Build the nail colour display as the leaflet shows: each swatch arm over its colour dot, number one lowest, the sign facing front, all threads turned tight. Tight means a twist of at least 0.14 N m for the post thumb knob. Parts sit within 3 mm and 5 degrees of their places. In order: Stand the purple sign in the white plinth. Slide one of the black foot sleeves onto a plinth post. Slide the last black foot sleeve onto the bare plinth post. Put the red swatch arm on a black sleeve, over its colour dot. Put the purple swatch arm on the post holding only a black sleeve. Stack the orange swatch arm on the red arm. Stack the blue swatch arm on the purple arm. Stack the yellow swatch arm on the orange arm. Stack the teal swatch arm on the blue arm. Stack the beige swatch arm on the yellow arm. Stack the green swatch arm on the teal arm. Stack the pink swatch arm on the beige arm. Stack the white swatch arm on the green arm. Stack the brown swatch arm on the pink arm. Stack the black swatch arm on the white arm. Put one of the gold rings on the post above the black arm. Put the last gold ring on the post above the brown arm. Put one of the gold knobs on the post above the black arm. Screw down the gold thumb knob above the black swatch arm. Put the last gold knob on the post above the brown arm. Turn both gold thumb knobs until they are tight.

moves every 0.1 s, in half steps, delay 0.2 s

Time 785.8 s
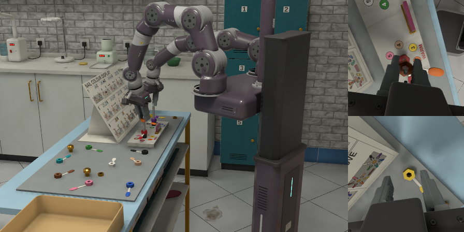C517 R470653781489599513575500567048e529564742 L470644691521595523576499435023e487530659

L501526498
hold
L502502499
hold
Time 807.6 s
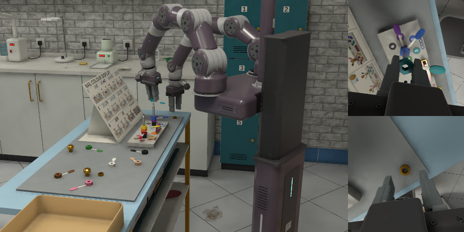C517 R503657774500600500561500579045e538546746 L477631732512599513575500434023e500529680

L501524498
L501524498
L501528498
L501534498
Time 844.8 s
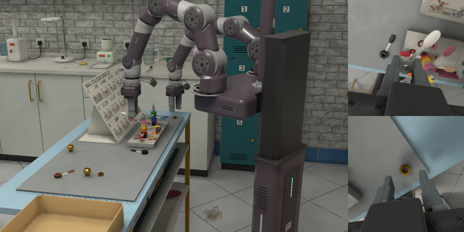C517 R503657774500600500561500579045e538546747 L460631682499600499507501600023e494516659

L544490618502438499500
L544496618502438499500
L544498618504438499500
L543500613504440499500
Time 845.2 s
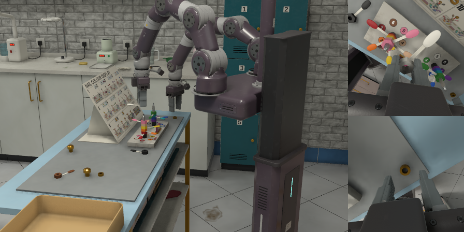C517 R502657774500600500561500579045e538546747 L468628706499600498464501593023e499518671

L540500604504444499500
L533506585502454499500
L522516559502468499500
L514518531502482501500
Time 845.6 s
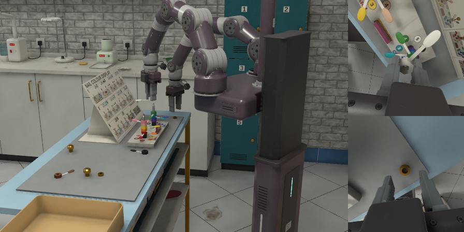C517 R503657775500600500561500579045e538546747 L476629727500600499431501572023e503525683

L505510510
L502502501502498501500
L501498498
hold
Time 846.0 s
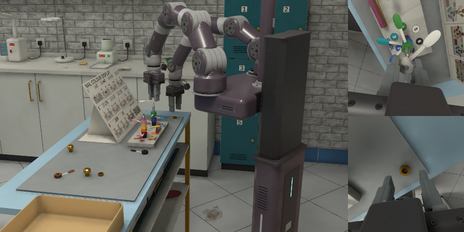C517 R503657774500600500561500579045e538546747 L478631732500600500425500566023e504528686

hold
hold
L499500496
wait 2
L501498498
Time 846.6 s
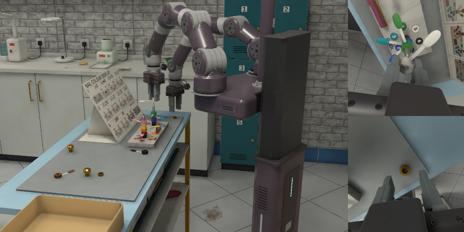C517 R503657775500600500561500579045e538546747 L477632731500600500425500566023e504528685

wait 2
L499504498
L494510498
L496516499
L499520498
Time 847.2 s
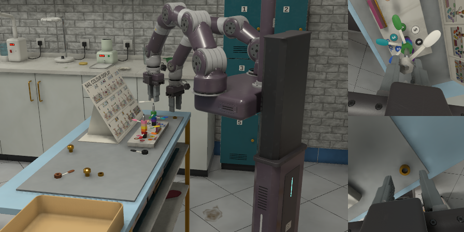C517 R503657774500600500561500579045e538546747 L477633731500600500425500566023e503529686

L501522498
L501522498
L503528497
L501534498
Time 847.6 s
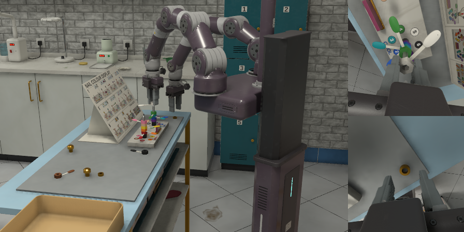C517 R503657774500600500561500579045e538546747 L476638731500600500425500566023e502532687

L500532500
L500524500
L502512501
hold
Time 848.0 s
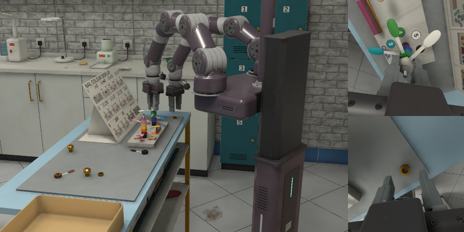C517 R503657774500600500561500579045e538546747 L476644731500600499425500566023e501537689

hold
hold
L502498501500500500513
hold
hold
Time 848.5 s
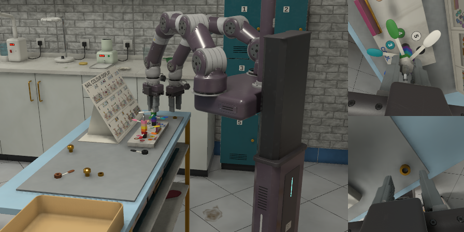C517 R503657774500600500561500579045e538546747 L476645731500600499425500566023e501537689

hold
L501482496
L501458496
L493440483500502500500
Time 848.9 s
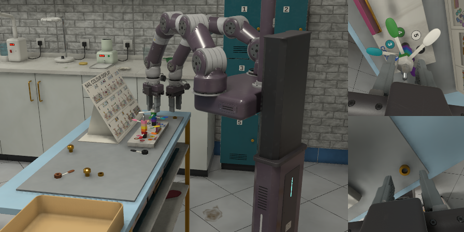C517 R503657775500600500561500579045e538546747 L477645731500600499425500566036e501536689

L477436460500504500500
L459456433498508501503
L444488410497510503500
L435510397497510503500
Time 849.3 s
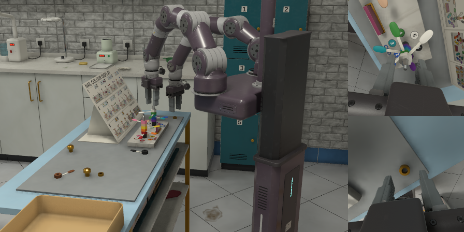C517 R503657775500600500561500579045e538546747 L473633726499600500426499568036e501527682

L432518394495510503500
L432518392495510503504
L434518392495510503500
L434518392496510505500
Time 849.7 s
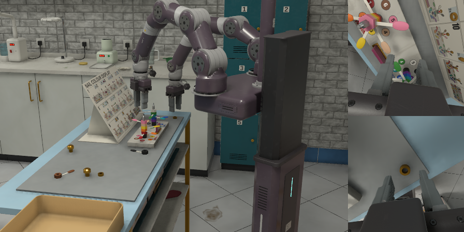C517 R502657774500600500561500579045e538546747 L460635706497600498432500573043e492525672

L432516394496512505500
L434516394496512505504
L434518392494510505500
L434518392494510505500
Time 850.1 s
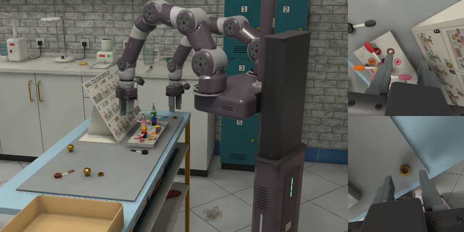C517 R503657774500600500561500579045e538546747 L446639684495600497438499579047e484526661

L434518394496510505500
L432516394496512505500
L432516392496512505500
L434516392496510505500
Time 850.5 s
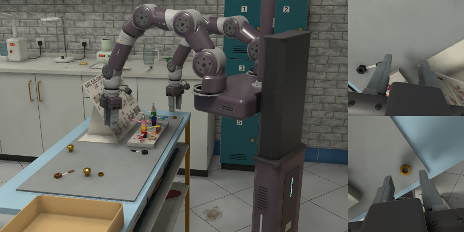C517 R502657774500600500561500579045e538546747 L432643662492600496444499583047e475529649

L436518393496510505500
L434516394496510505500
L434516394496510505500
L434516394496510505500
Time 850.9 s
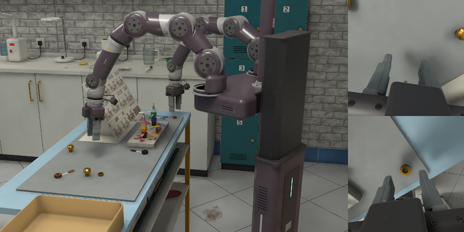C517 R502657774500600500561500579045e538546747 L418647641490599495451499587047e467536637

L434518394496512505500
L435518397496512505500
L440518401496510505500
L451522419496508505500
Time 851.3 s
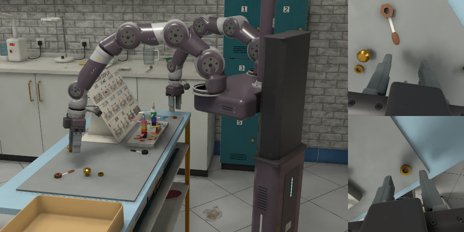C517 R502657774500600500561500579045e538546747 L404650619487599495459499591047e461546624

L468528447
L483524472497502503500
hold
L501502498
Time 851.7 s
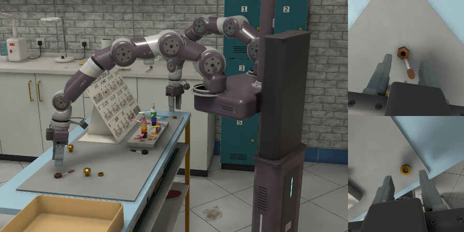C517 R502657774500600500561500579045e538546747 L395656604485599494463500593047e458557617

hold
hold
L504518501501502502490
L506536502501504502489
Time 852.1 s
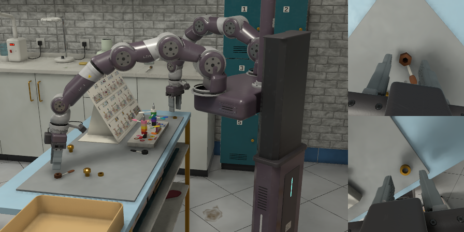C517 R502657774500600500561500579045e538546747 L394657604485599494463500593047e458558617

L504542501499504502500
L502536501
L501524502
L502510501
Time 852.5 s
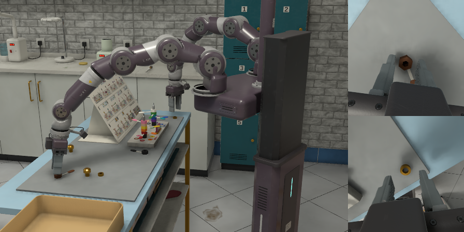C517 R502657774500600500561500579045e538546747 L394664604484598494465500594036e458565617

L504502501
hold
hold
L502496501500500500482
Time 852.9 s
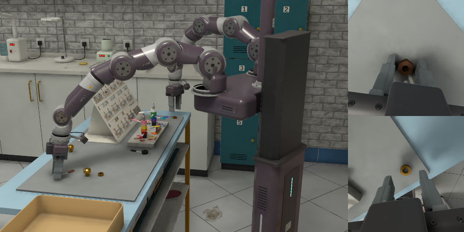C517 R502657774500600500561500579045e538546747 L394667604483598494465500594036e458566617

hold
hold
L502498499
hold
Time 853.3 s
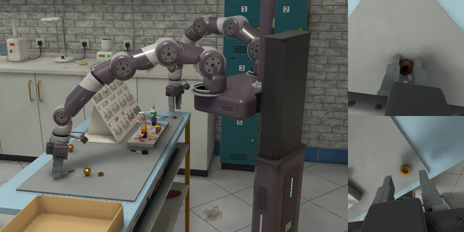C517 R502657774500600500561500579045e538546747 L394667604483598494465500594023e458566617

L504498499500500500494
L504496501
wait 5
L506496502
hold
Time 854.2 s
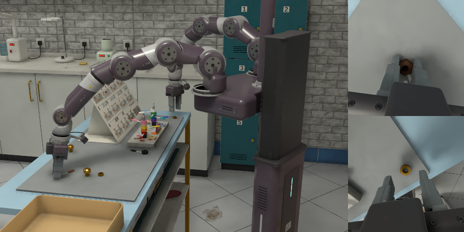C517 R502657774500600500561500579045e538546747 L394667604484598494465500594023e458566617

hold
hold
L507476504499506502500
L515454513499516502500
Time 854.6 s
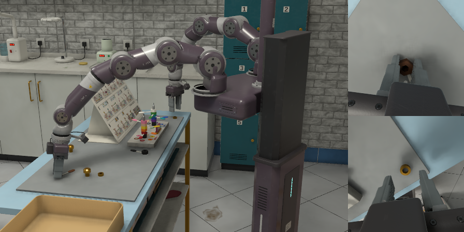C517 R502657774500600500561500579045e538546747 L395667604484598494465500594023e458566617

L533448537500542500500
L551458559501568498500
L565464576501588498500
L571466582499598498500
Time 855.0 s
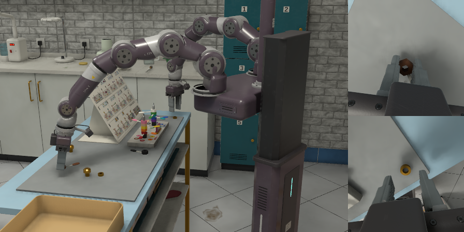C517 R502657774500600500561500579045e538546747 L400658611481598499493500600023e460552620

Re499502502 L575468585499602498500e534450531
L575468585501602498500
L577468584501602498500
L578466586501604498500
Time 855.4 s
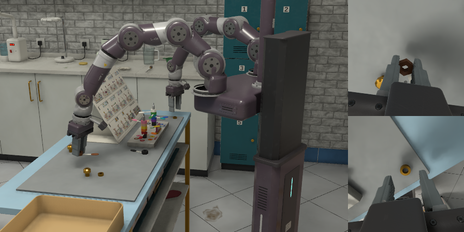C517 R502657774500600500561500579045e538546747 L415652629485598510560501580023e467540626

L579468584501602498500
L577468584501602498500
L577468584501602498500
L580468582498604499500
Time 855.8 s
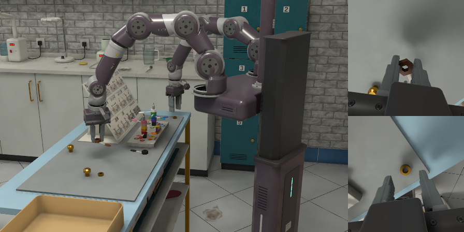C517 R502657774500600500561500579045e538546747 L430645646496598517598501519023e474532634

L580468581498604499500
L578466580501602498500
L578468580501602498500
L576468579501604498500
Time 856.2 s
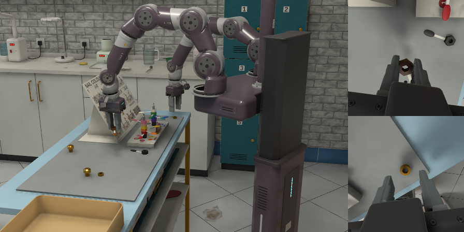C517 R502657774500600500561500579045e538546747 L445639663508599514585501448023e482526644

L577468577499604498500
L576466575499602498500
L569470569501592498500
L561476560501582498500
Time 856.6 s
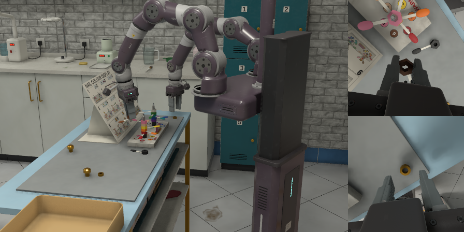C517 R502657774500600500561500579045e538546747 L460632679515599504527500404023e490521655

L543492544501560498500
L527506527501538498500
L513508512502518499500
L505504504
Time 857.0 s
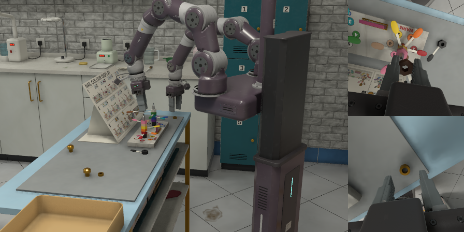C517 R503657774500600500561500579045e538546747 L470630689516599497482500402023e495520662

hold
hold
hold
hold
hold
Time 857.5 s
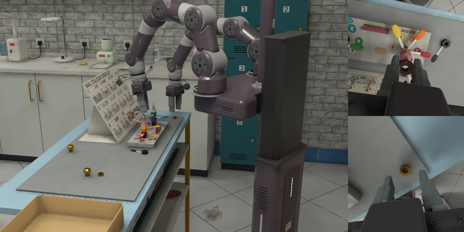C517 R503657774500600500561500579045e538546747 L470631690517599497480501402023e495521662

L501500498
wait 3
L499506498
L499516498
L499520498
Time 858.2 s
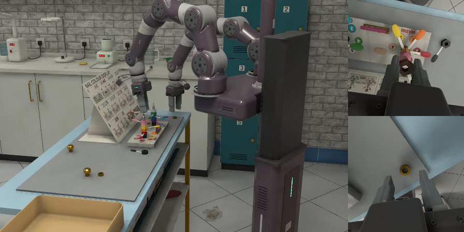C517 R503657774500600500561500579045e538546747 L470631689517599497480501402023e495521662

L501520498
L501522498
L501522498
L501522498
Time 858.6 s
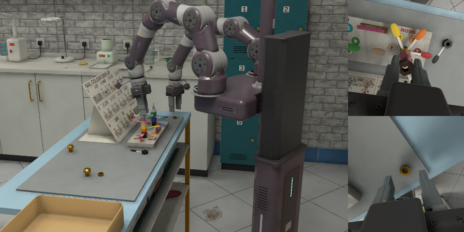C517 R502657774500600500561500579045e538546747 L470636689517599497480500402023e493525664

L501522498
L501512498
hold
hold
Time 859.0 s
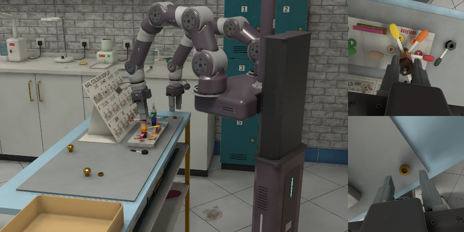C517 R503657775500600500561500579045e538546747 L470641689517599497480500402023e492527665

L501498498499498502513
hold
hold
hold
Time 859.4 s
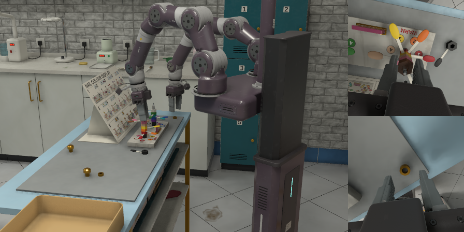C517 R503657774500600500561500579045e538546747 L469641689516599497481500402036e492527665

L502496499
L502476499
L501454496500496500503
L502442488501474504500
L503448476500448506503
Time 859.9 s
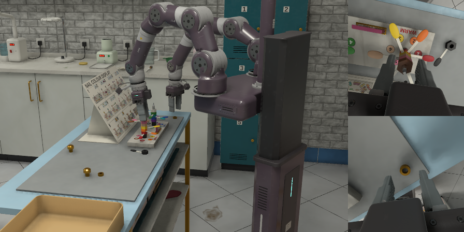C517 R502657774500600500561500579045e538546747 L469638689516599497481500402036e494524663

L502468465499424510500
L499490460497412511500
L501504456495406511500
L501512456495406509505
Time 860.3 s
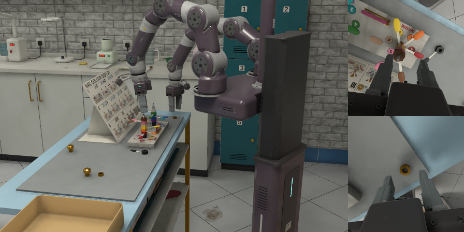C517 R503657774500600500561500579045e538546747 L469629684510599503523500403042e499516656

L501518456493406508500
L503526455494406507500
L503536455494406505500
L503546455496406501500
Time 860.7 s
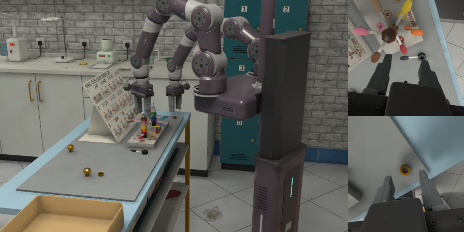C517 R502657774500600500561500579045e538546747 L469633675501600502579500439047e499516653

L504556453498406499500
L503560455499408502500
L504562459499412502500
L504560466500424500500
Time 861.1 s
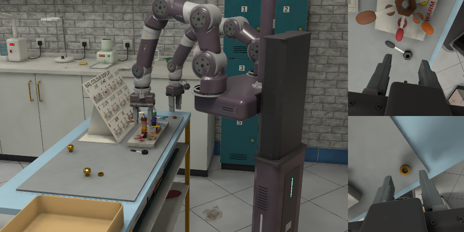C517 R502657774500600500561500579045e538546747 L470643665500600500600500504047e493522652

L504552474500448500500
L502540486499472502500
L502522494499488502500
L502506499
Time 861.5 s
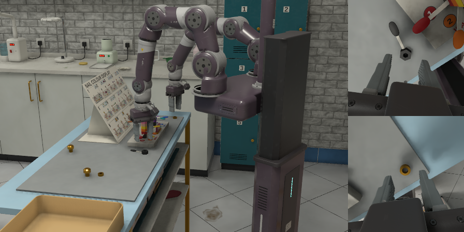C517 R502657774500600500561500579045e538546747 L470655659500600500587500549047e488531652

L502498499
hold
L502500499500500500490
L505518497500502500500
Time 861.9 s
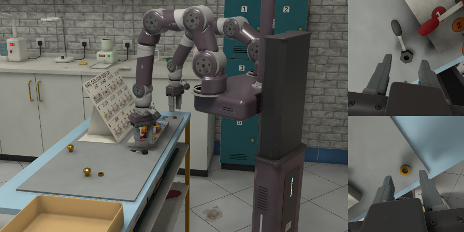C517 R502657774500600500561500579045e538546747 L470657659499600499586501552047e487532652

L507534496502504499500
L506540495
L503536497
L502524499
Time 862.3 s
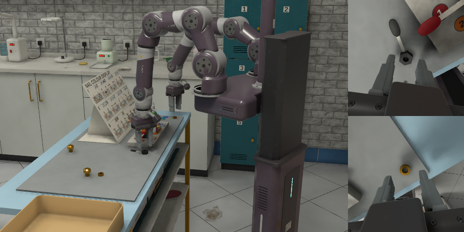C517 R503657774500600500561500579045e538546747 L471662658500600500586500550037e484537652

L502512501
hold
L502500499
L502498499500500500481
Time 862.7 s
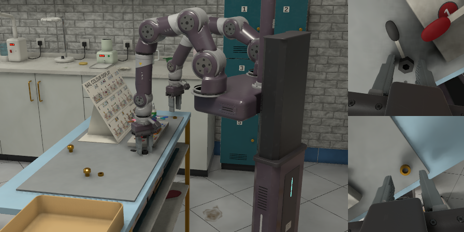C517 R502657774500600500561500579045e538546747 L471667658500600500587500550037e483541653

hold
hold
hold
hold
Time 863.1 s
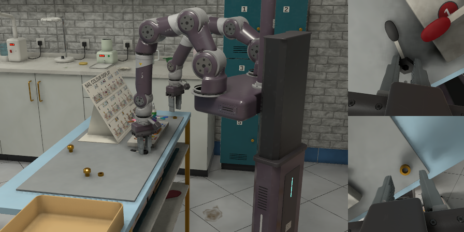C517 R502657774500600500561500579045e538546747 L471667658500600500587500550023e483540653

L502498499500500500494
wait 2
Re499502502 L501472496e520480489
L501444490
L497414474500502500500
L494394463
L494380463498504499500
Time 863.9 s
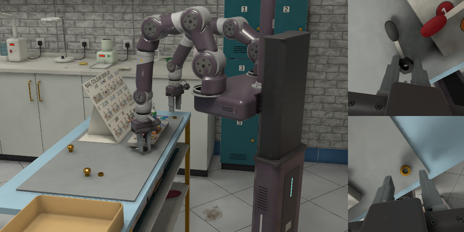C517 R502657774500600500561500579045e538546747 L471660657500600501587500550023e488532649

L496382480498506499500
L501398525498506499500
L509424576499508498500
L513456610499508498500
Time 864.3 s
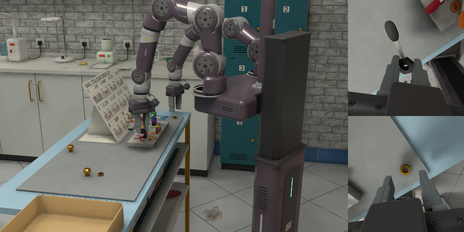C517 R503657774500600500561500579045e538546747 L470636652499600501588500547023e500514643

L513482625502508499500
L515494630502508499500
L516498628504508499500
L517498630504508499500
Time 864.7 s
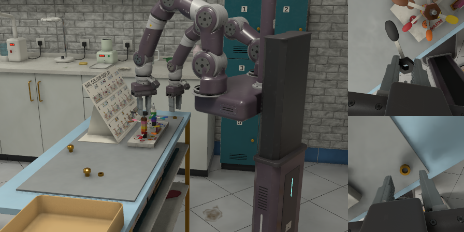C517 R502657774500600500561500579045e538546747 L471628675500600499591501542023e503513654

L517498630504508499500
L517498630502508499500
L515498630502506501500
L516498626504506501500
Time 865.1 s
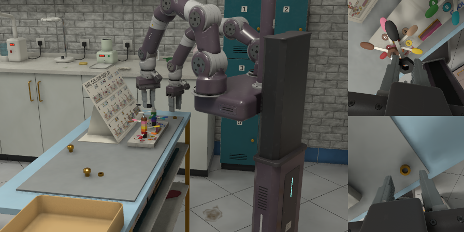C517 R502657774500600500561500579045e538546747 L474628701500600499593500537023e504518669

L515500615504506499500
L511510587504506499500
L507518554502504501500
L505514525
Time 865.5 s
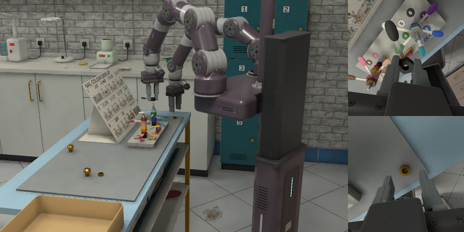C517 R503657775500600500561500579045e538545747 L477629726500600499594500533023e504527682

hold
L500498500
hold
R501502498500500500490
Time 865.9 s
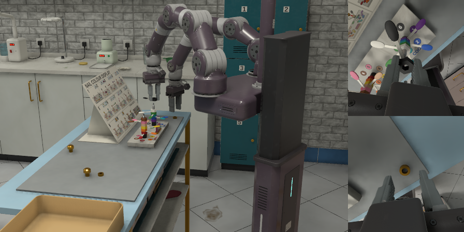C517 R503657774500600500561500579045e538545747 L478631731500600500595500532023e504529684

R499518498 L497506497
R499534496500500500489 L494512498
R499540496 L496520499
R499536496 L498522499
